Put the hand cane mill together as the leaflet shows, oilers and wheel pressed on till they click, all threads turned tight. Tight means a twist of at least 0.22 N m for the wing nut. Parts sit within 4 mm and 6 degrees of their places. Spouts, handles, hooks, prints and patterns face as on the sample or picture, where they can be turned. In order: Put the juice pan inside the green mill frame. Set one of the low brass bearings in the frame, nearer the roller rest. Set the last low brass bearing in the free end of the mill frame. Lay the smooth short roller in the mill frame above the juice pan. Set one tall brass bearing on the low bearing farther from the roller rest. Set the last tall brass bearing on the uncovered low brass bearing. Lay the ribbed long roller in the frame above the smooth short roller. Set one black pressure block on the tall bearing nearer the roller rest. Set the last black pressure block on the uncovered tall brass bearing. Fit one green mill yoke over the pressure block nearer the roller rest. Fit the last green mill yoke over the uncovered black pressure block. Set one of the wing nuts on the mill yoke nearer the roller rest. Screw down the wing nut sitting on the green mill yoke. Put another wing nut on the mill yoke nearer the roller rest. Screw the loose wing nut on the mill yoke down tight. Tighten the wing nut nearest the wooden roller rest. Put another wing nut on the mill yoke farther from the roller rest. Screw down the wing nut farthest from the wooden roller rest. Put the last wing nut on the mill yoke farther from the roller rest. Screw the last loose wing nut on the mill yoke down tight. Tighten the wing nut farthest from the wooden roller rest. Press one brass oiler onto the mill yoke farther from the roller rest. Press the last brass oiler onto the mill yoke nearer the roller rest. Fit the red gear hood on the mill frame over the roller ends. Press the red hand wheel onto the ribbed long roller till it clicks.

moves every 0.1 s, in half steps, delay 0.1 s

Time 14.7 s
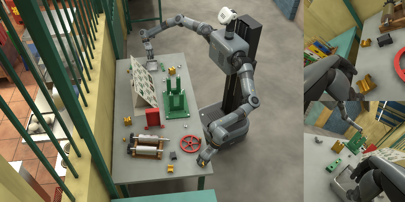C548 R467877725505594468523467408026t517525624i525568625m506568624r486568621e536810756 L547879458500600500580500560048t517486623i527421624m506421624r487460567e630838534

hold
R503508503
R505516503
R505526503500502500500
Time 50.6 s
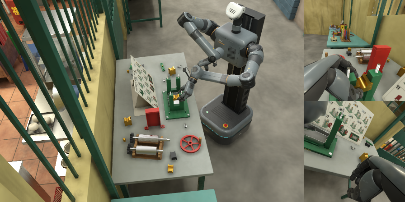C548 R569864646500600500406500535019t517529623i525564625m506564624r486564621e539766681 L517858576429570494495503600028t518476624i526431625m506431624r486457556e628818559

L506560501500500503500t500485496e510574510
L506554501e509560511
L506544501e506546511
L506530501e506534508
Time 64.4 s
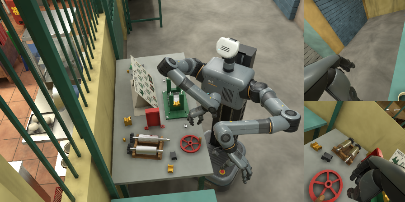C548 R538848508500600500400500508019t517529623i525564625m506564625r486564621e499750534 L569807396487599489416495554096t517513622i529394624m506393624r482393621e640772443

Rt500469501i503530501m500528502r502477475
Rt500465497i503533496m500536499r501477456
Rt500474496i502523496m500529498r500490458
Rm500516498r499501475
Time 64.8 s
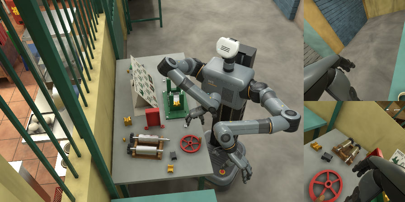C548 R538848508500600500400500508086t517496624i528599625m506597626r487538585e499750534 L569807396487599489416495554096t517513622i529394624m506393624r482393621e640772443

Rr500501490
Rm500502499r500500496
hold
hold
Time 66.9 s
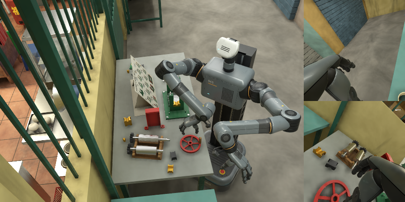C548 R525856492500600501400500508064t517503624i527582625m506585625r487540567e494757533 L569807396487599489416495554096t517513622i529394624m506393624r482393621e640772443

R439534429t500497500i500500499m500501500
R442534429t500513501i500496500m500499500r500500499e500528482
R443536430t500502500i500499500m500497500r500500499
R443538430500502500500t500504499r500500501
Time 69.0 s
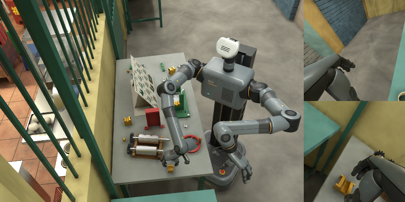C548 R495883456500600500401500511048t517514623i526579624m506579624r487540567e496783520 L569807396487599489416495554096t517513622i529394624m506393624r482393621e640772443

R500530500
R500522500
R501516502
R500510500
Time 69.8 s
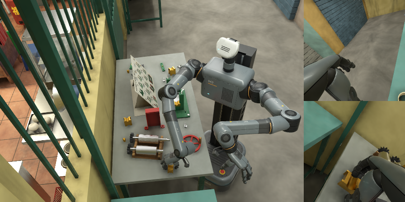C548 R495890455500600500401500511048t517514623i526579624m506579624r487540567e497787519 L569807396487599489416495554096t517513622i529394624m506393624r482393621e640772443

Rt500505500
Rt500504500i500496500m500495500
Rt500504500i500496500m500495500
Ri500496500m500495500
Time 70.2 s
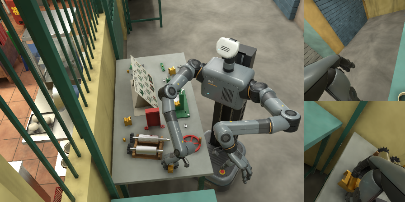C548 R495890455500600500401500511037t517520623i526573624m506573624r487540567e497787519 L569807396487599489416495554096t517513622i529394624m506393624r482393621e640772443

Rt500504500i500496500m500495500
Rt500504500i500496500m500501500
Rt500501500i500501500m500499500
Rt501512497i500496499m500494498r500500499
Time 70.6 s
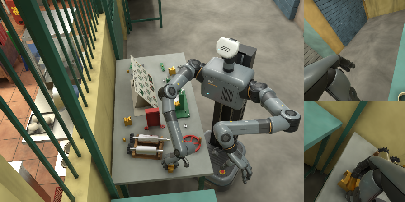C548 R495890455500600500401500511032t517522624i526570625m506571625r487540567e497787519 L569807396487599489416495554096t517513622i529394624m506393624r482393621e640772443

Rt502524493i499489497m500488496r500500497
Rt503531489i499484496m500485494
R500498500r500500497
R501492502i499484495m500484494r500500497
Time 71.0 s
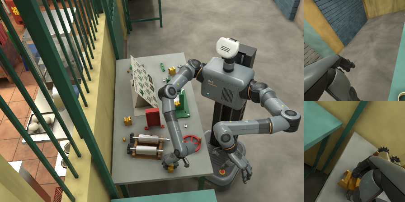C548 R495890455500600500401500511028t517525623i526569624m506569624r487540564e497787519 L569807396487599489416495554096t517513622i529394624m506393624r482393621e640772443

R501482502r500500497
R504460505r500500497
R509440511500502500500
R514418520500504500500t503530490i499484496r500501497
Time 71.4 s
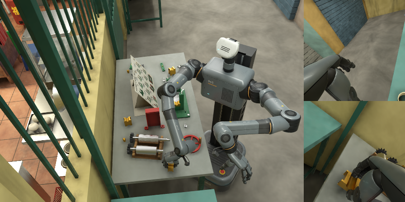C548 R496882456500600500401500511028t517525623i526569624m506569624r487540560e496781520 L569807396487599489416495554096t517513622i529394624m506393624r482393621e640772443

R518404529500504500500
R522398533500504500500
R526400538500504500500t504530489r500501499e495428535
R527402540502504499500
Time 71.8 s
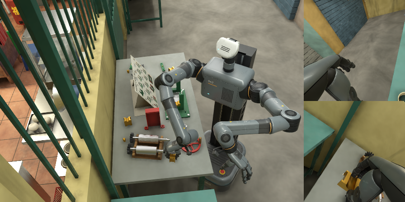C548 R500861463500600499401500514028t517525623i526569625m506569624r487541558e493766528 L569807396487599489416495554096t517513622i529394624m506393624r482393621e640772443

R529402541502504499500
R531402542500504500500
R531404542500504500500
R530410537502504499500
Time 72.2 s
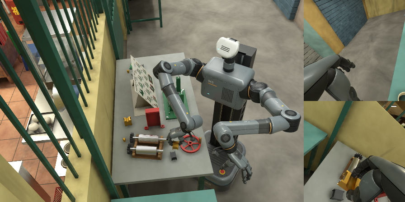C548 R506840472500600499401500517028t517525623i526569625m506569624r487542557e493754538 L569807396487599489416495554096t517513622i529394624m506393624r482393621e640772443

R525422531503504500500
R519442523
R511462514500502500500
R505482506
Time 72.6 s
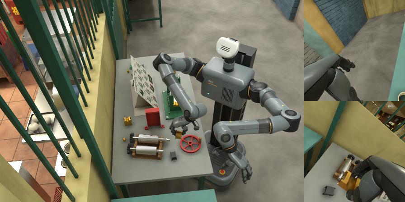C548 R511828477500600500402500518028t517525623i526569625m506569624r487542557e493748542 L569807396487599489416495554096t517513622i529394624m506393624r482393621e640772443

R501494502
hold
hold
hold
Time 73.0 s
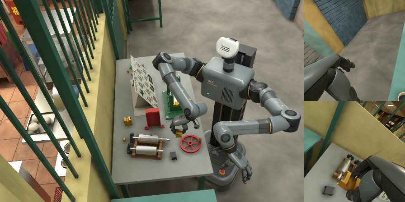C548 R511827477500600500402500519028t517525623i526569625m506569624r487542557e493748543 L569807396487599489416495554096t517513622i529394624m506393624r482393621e640772443

B500500496
B499500489
B498500479
B497500470
R498498504 L495498504 B497500463
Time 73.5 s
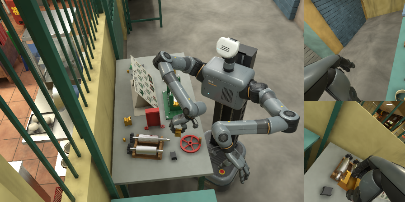C548 R508827481500600500403500523028t517525623i526569625m506569624r487542557e493748550 L563807398486599490419495558096t517513622i529394624m506393624r482393621e634772442

B496500456
B495500449
R500498503 B495500443
B495500438
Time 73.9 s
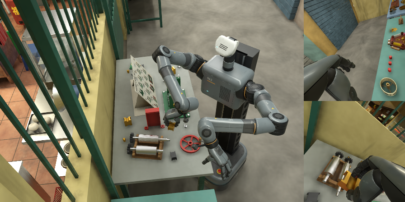C548 R499827496500600500407500536028t517525623i526569625m506569624r487542557e493748567 L541807406485599492427495569096t517513622i529394624m506393624r482393621e616772439

B494500433
B493500427
L500498503 B493500423
B493501420
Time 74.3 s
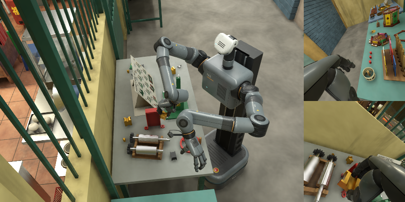C548 R490827517500600500415500552028t517525623i526569625m506569624r487542557e496748585 L516807420484599494441495580096t517513622i529394624m506393624r482393621e599772440

B492501418
L501500502 B492501417
B492501416
B493501417
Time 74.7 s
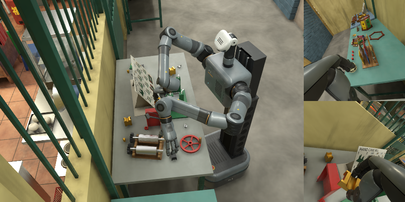C548 R484827551500600500432500573028t517525623i526569625m506569624r487542557e511748618 L482807451483599499465495593096t517513622i529394624m506393624r482393621e564772448

R501498502 B493501418
B493501421
B493501423
B493501427
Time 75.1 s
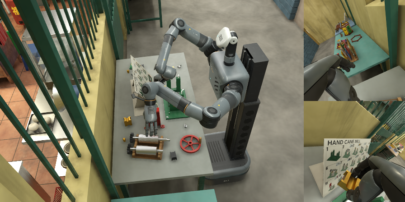C548 R486827578500600500450500586028t517525623i526569625m506569624r487542557e524748635 L463807481483599502486495599096t517513622i529394624m506393624r482393621e545772458

B493501431
B494500437
B495500443
R500498497 L500500497 B496500449
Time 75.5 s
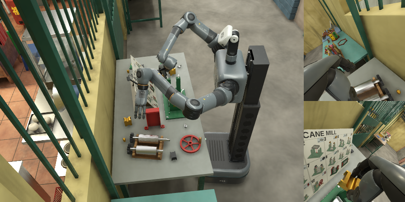C548 R495827606500600500471500596028t517525623i526569625m506569624r487542557e547748654 L450807517484599506509495599096t517513622i529394624m506393624r482393621e523772477

B496500456
B497500463
R500496497 B497500471
L502500496 B498500479
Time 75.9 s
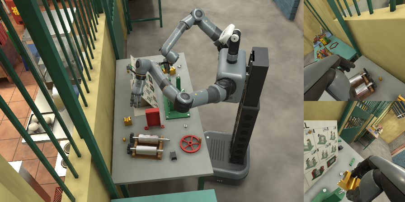C548 R502827619500600500482500598028t517525623i526569625m506569624r487542557e557748659 L447807535485599508521495598096t517513622i529394624m506393624r482393621e516772486

B499500487
R499498496 L501500494
hold
hold
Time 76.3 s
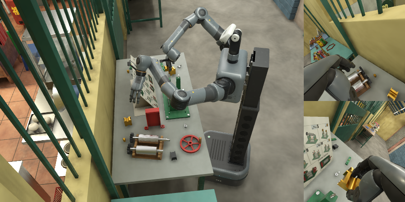C548 R504827623500600500487500599028t517525623i526569625m506569624r487542557e561748661 L446807542485599509525495597096t517513622i529394624m506393624r482393621e513772490

hold
L501498502
Rt505530490i499483495m500485495r500501499
hold
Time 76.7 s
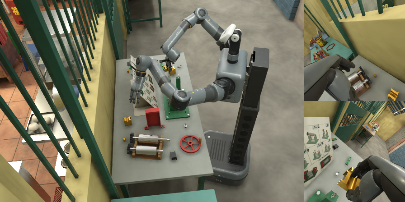C548 R504827623500600500487500599028t517525623i526569625m506569624r487542557e561748661 L446807542485599509525495597096t517513622i529394624m506393624r482393621e513772490

hold
R514506491500502500500 L501508489t500495502i499505501m500506500r501506500e506494492
R529516484500504500500 L504520476499500498500t500489502i499511501m500512500r501511500e514486483
R541528477500508500500 L506534457497498497500t500489501i499511500m500512500r501511500e523484471
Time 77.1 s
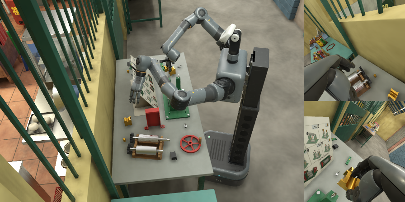C548 R505828622500600500487500599028t518525623i526569625m506569624r486543556e561748661 L446808541486599509525495597096t517512622i529396624m506394624r482395621e514772489

R541534474500512500500 L507548440499496496500t500489501i499506500m500511500r501511500e527496460
R529532482 L507562427499496496500i500505500m500505500r500504500e529508453
R514522491 L509570420496496495500t500496499m500503500r500504500
R502510499500502500500 L509572420496496495500t500505499i500502500
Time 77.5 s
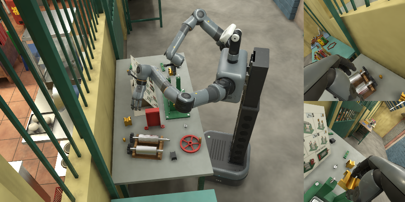C548 R513835618500600500493500600028t518524623i526569625m506568624r486543556e558749658 L447820527488599507522496597072t517497625i528408625m506409624r483408621e520772479

R501502502 L509572423498496494500t500499500i500505500m500503500
L509572423498496494500t500498499i500501500m500501500
L509572423496496495500t500496500i500502500m500501500
L509574423496498495500t500490500i500505500m500503500
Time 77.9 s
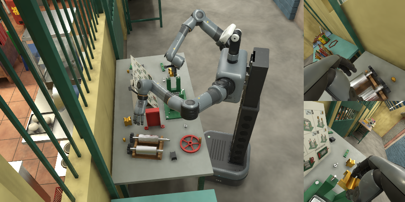C548 R513836618500600500494500600028t518525623i526569625m506568624r486543556e558750658 L449836509492600504519497598069t517497624i527412625m506411624r484410621e526776471

Rt502530489 L508576424498496494500t500501500i500499500m500499500
L509580428498496494500t500502499i500497500
L508580434496496495500m500498500
L509576441496496495500
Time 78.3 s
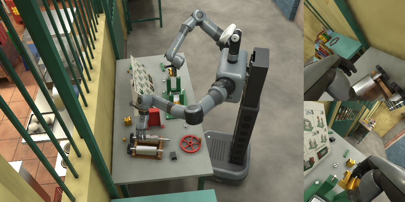C548 R513836618500600500494500600028t517525623i526569625m506569624r486543556e558750658 L451851495497600503517498598067t517495624i527412625m506410624r484410621e529779467

R500498500 L508570452497498497500
L505554468497498497500
L505534483
L501516494
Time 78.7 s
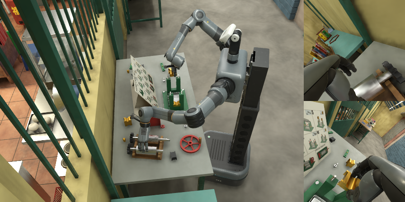C548 R513836618500600500494500600028t517525623i526569625m506569625r486543556e558750658 L453867484500600500515500599070t517496623i527410625m506410624r484410621e529783466

hold
hold
hold
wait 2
L501500502
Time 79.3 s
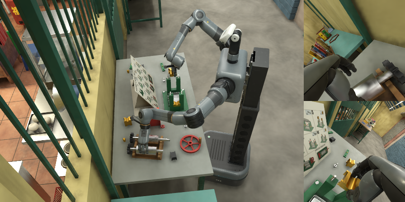C548 R513836618500600500494500600028t517525623i526569625m506569625r486543556e558750658 L453869484500600500515500599070t517496623i527410625m506410624r484410621e529784466

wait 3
R500506500
R500514500500498503500
R500526500501498504500
R502534499501498504500
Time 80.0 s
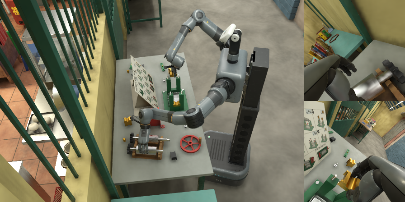C548 R513838618499600500494500600028t517525623i526569625m506569625r486543556e556751658 L453869484500600500515500599070t517496623i527410625m506410624r484410621e529784466

R502530499
R500520500500500503500
R500512500
R503506500
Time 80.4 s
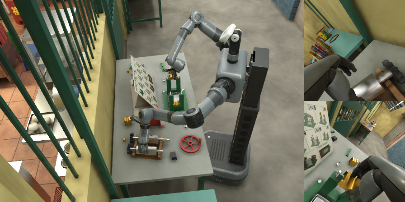C548 R513845618497600500493499600028t517525623i526569625m506569625r486543556e554753657 L453869484500600500515500599070t517496623i527410625m506410624r484410621e529784466

hold
R500500500
hold
hold
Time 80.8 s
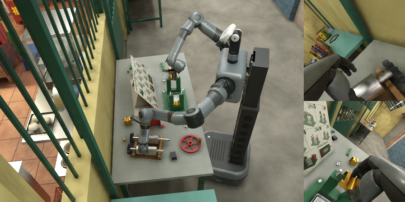C548 R513845618497600500493499600028t517525623i526569625m506569625r486543556e554753657 L453869484500600500515500599070t517496623i527410625m506410624r484410621e529784466

R503502500500500503500t504528491i499485495m500487495
R503506500499500506500t504524493i499487496m500488496
R504510499500500513500t503521494i499488496m500490497
R506512501499500521500t502519495i499489497m500491497
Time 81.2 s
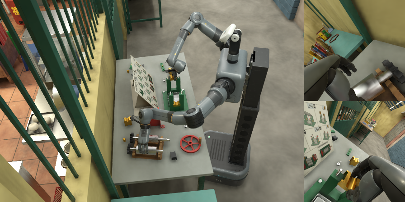C548 R513847618494600500493499600028t517524623i526569624m506569625r486543556e554753657 L453869484500600500515500599070t517496623i527410625m506410624r484410621e529784466

R508512501497500531500t502518495
R510510500496500537500t502517496i499490498m500492498
R512510498498500538500t502516496
R512514498499500537500m500493498
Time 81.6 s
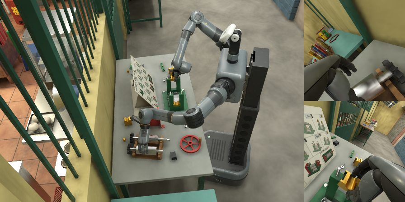C548 R514849618470595498493500600029t518524623i526569625m506569625r486543556e555752657 L453868484500600500515500599070t517496623i527410625m506410624r484410621e529784466

R512518498499500537500t501515497
R512518498498500538500i499490497e483502470
R512518498498500538500i499491497
R507522496498500538500
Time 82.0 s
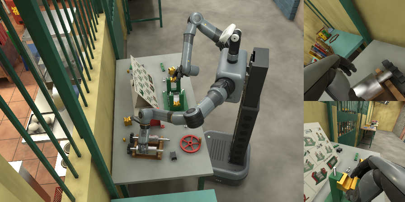C548 R515852618448585497493499600029t518524624i526569625m506569625r486543556e553752654 L453869484500600500515500599070t517496623i527410625m506410624r484410621e529784466

R507528496498500533500
R506536498499500527500
R506548498498500517500
R504558499499500508500
